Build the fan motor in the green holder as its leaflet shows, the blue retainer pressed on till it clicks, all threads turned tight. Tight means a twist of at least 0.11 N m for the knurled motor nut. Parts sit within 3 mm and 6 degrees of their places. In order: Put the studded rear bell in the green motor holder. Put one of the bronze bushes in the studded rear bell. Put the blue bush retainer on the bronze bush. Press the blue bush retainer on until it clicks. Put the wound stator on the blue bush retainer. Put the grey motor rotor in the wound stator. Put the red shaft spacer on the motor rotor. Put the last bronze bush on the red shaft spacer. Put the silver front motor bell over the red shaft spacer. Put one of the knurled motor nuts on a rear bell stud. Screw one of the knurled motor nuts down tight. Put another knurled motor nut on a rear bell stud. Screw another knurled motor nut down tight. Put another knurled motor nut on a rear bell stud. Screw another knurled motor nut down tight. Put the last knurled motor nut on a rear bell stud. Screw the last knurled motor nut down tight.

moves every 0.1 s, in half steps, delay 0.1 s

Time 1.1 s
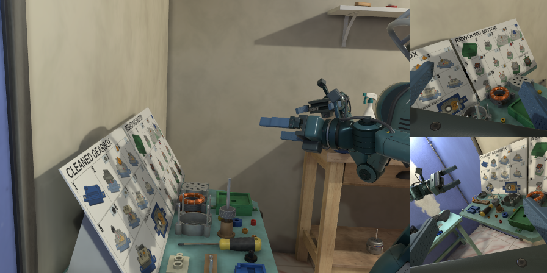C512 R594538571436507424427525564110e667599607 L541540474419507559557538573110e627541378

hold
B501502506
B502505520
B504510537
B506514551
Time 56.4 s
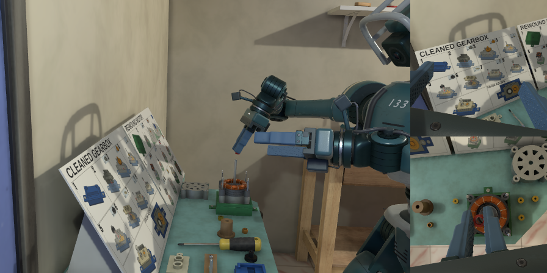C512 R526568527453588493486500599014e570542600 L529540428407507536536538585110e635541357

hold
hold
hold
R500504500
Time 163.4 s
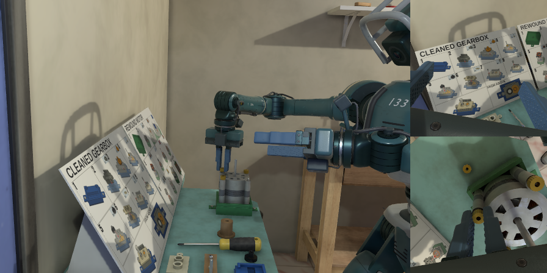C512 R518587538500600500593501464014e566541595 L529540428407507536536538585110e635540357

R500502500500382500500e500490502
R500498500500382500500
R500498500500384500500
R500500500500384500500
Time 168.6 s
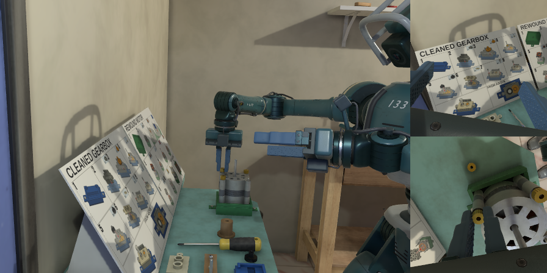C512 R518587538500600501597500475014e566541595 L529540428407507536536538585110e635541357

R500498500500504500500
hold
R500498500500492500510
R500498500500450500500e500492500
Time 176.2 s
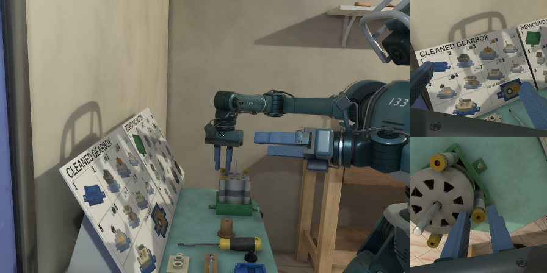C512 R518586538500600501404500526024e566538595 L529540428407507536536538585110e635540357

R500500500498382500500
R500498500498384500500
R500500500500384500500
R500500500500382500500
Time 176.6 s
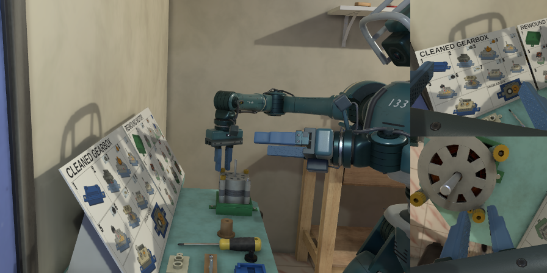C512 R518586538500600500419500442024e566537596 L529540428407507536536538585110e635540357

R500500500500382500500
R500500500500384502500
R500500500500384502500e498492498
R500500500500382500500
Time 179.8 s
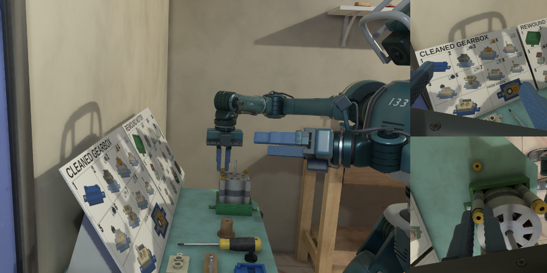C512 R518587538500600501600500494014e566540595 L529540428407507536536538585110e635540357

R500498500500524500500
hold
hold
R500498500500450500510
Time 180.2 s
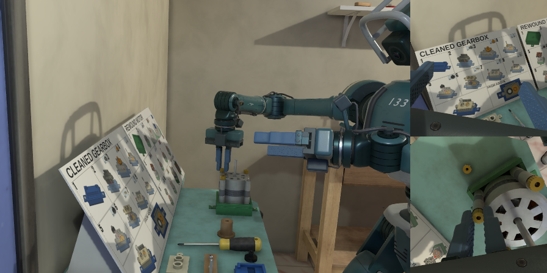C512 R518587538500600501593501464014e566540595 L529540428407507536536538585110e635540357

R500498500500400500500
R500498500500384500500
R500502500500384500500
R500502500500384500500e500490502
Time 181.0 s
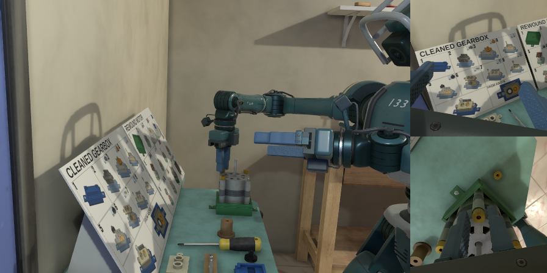C512 R518586538500600501545499589024e566539595 L529540428407507536536538585110e635540357

R500500500500382500500
R500500500500384500500
R500500500500384500500
R500500500498384500500
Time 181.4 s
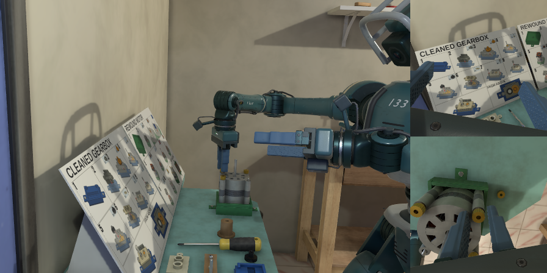C512 R518586538500600501459499591024e566539595 L529540428407507536536538585110e635540357

R500500500498382500500e504492506
R500500500500382502500
R500500500500382502500
R500500500500382500500
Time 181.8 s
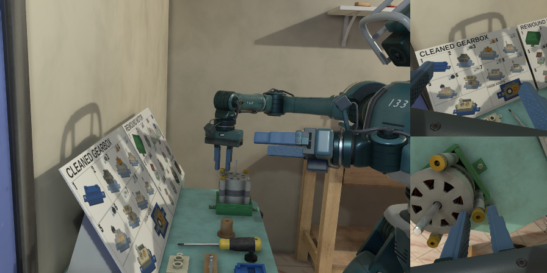C512 R518586538500600501403500526024e566537596 L529540428407507536536538585110e635541357

R500500500500384500500
R500500500500384500500
R500500500500382500500
R500500500500384500500
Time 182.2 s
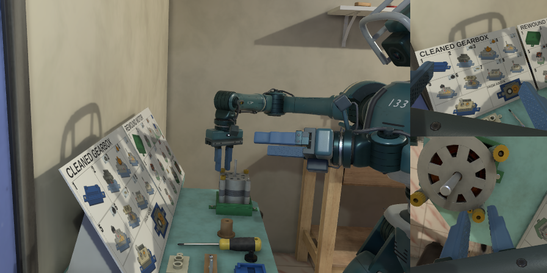C512 R518586538500600501419500442024e566538596 L529540428407507536536538585110e635541357

R500500500500384500500
R500500500500382500500e498492498
R500500500500382500500
R500500500500382500500
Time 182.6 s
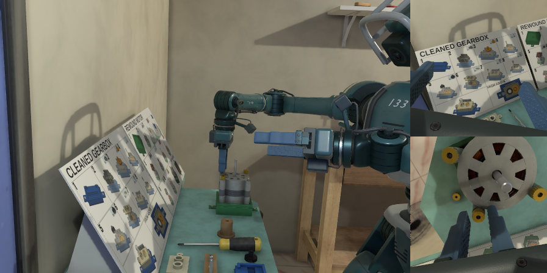C512 R518586538500600501494501400024e566537595 L529540428407507536536538585110e635540357

R500500500500398500484
R500500500500478500500
R500500500500562500500
R500500500500602500500
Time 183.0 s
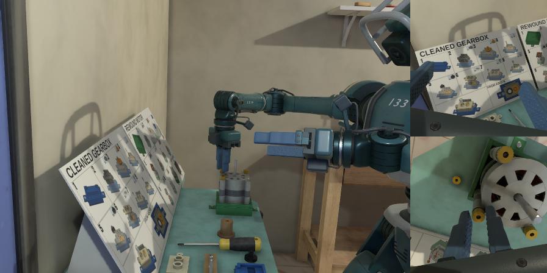C512 R518586538500600501550500414015e566537595 L529540428407507536536538585110e635540357

R500500500500608500500
R500500500500608500500
R500500500500608500500e498496498
R500500500500608500500
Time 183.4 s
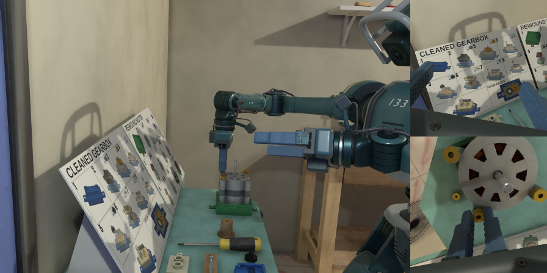C512 R518586538500600500474500403014e566538595 L529540428407507536536538585110e635540357

R500500500500608500500
R500500500500608500500
R500500500500610498500
R500500500500608498500
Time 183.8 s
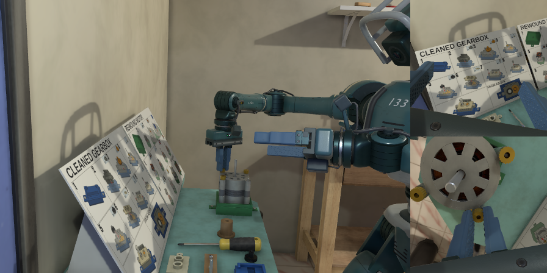C512 R518586538500600500412500453014e566538596 L529540428407507536536538585110e635540357

R500500500500608500500
R500500500500608500500
R500500500500608500500e498496498
R500500500500610500500
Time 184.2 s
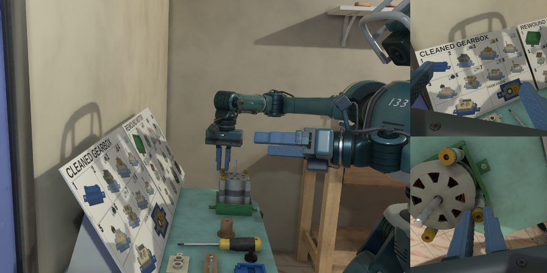C512 R518586538500600500405500532014e566538596 L529540428407507536536538585110e635540357

R500500500500606498500
R500500500500586498500
R500500500500564500500
R500500500500556500500
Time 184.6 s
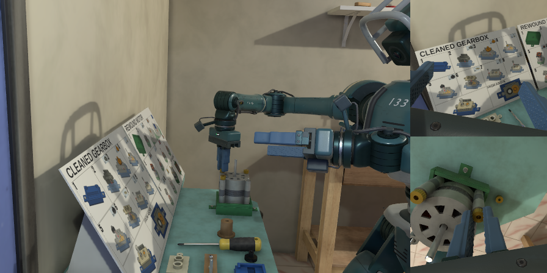C512 R518587538500600500453500588014e566538595 L529540428407507536536538585110e635540357

R500500500500554500500
R500500500500554500500
R500500500500554500500
R500500500500554500500
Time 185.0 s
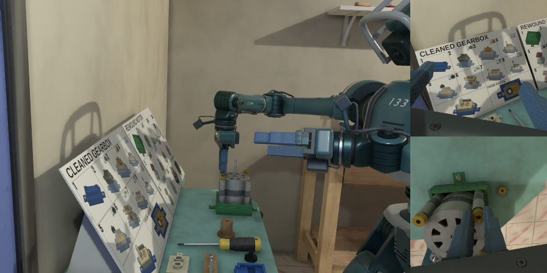C512 R518587538500600500493500600014e566539595 L529540428407507536536538585110e635540357

R500500500500554500500
R500500500500554500500
R500500500500554500500
R500500500500556498500e498496498
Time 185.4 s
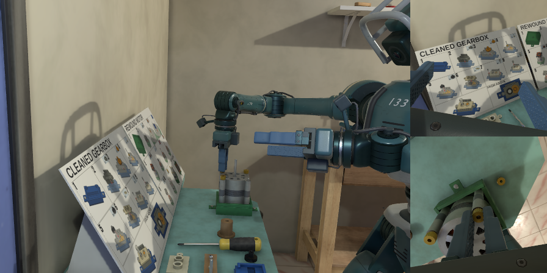C512 R518587538500600500533500594014e566539595 L529540428407507536536538585110e635540357

R500500500500552498500
R500500500500540500500
R500500500500526500500
R500500500500492500500
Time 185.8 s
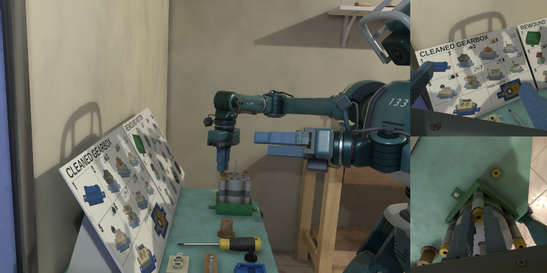C512 R518587538500600500565500576014e566539595 L529540428407507536536538585110e635540357

hold
hold
hold
hold
R500500500500512500500
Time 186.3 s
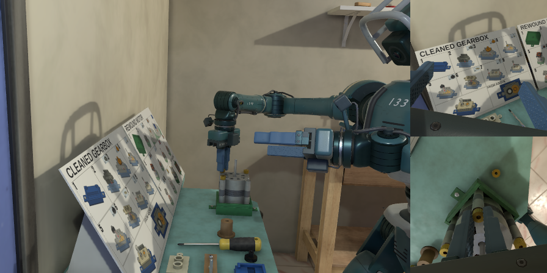C512 R518587538500600500563500578014e566539595 L529540428407507536536538585110e635540357

R500500500500524500500
R500500500500524500500
R500500500500516500500
R500500500500510500500
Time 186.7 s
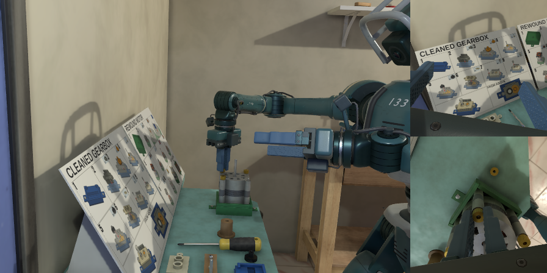C512 R518587538500600500571500570014e566539595 L529540428407507536536538585110e635540357

hold
R500500500500504500500
hold
hold
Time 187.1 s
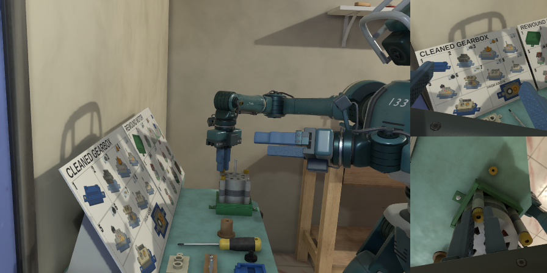C512 R518587538500600500574500567014e566539595 L529540428407507536536538585110e635540357

R500500500500502500511
hold
hold
hold
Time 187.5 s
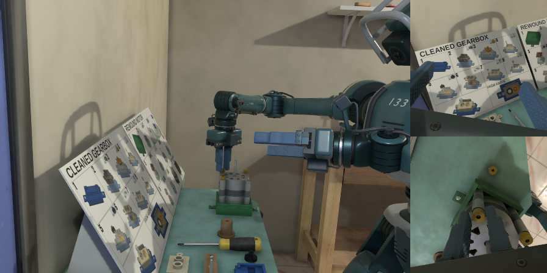C512 R518587538500600500575500566025e566539595 L529540428407507536536538585110e635540357

hold
hold
R500486508500488500500
R502474516500472502503
R504474530498448506500
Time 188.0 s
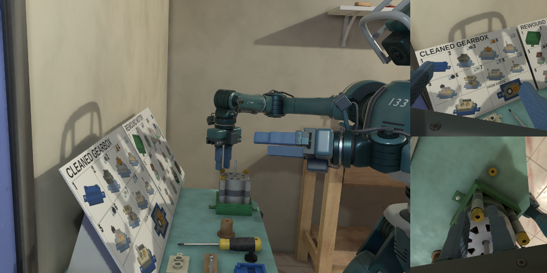C512 R518584539500600500571500571025e566539596 L529540428407507536536538585110e635540357

R504482542498424508505
R504492544498412508500
R504504534498412508500
R502522522498412508500
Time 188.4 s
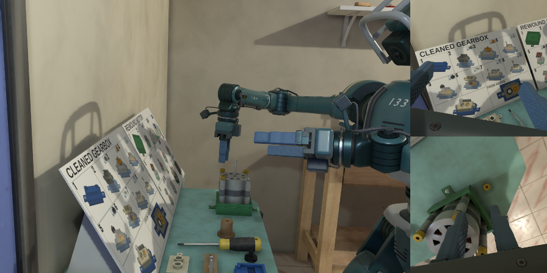C512 R519582547495600497521504598030e572537602 L529540428407507536536538585110e635540357

R500538512498410508500
R500548504498410510500
R500552500498410510500e514514510
R500554500498410508500e512514508
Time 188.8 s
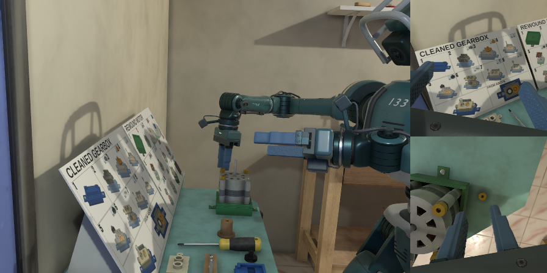C512 R519590549493599491455505589030e576540606 L529540428407507536536538585110e635540357

R500554498498412508500e508516504
R502552498498418508500e504512502
R502546498498426508500e502512500
R500534498498444506500
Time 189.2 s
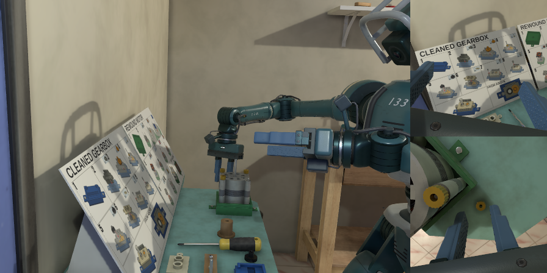C512 R519602549495599486411502545030e578543607 L529540428407507536536538585110e635540357

R500522498498462504500
R500510500500482502500
hold
R500500500500500500500
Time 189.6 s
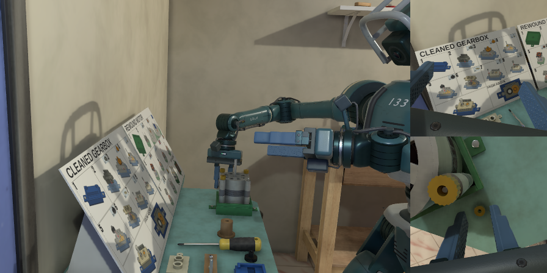C512 R519606549497599484403500522030e578545607 L529540428407507536536538585110e635540357

hold
R500502500
R500518500
R500534500
R500536500
R500528500
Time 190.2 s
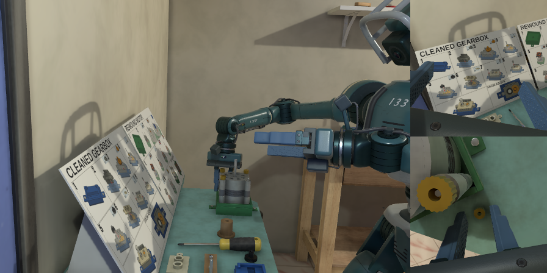C512 R519610549497599484403500522030e578547607 L529540428407507536536538585110e635540357

R502514500
hold
hold
hold
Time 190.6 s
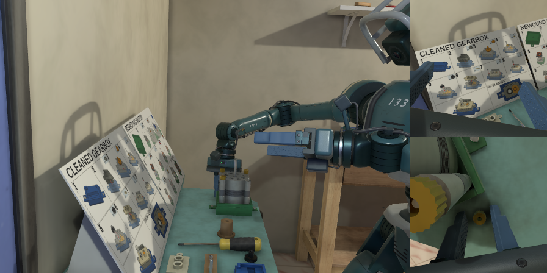C512 R520613548497599484403500522030e578548606 L529540428407507536536538585110e635540357

R500500500500500500478
hold
hold
hold
hold
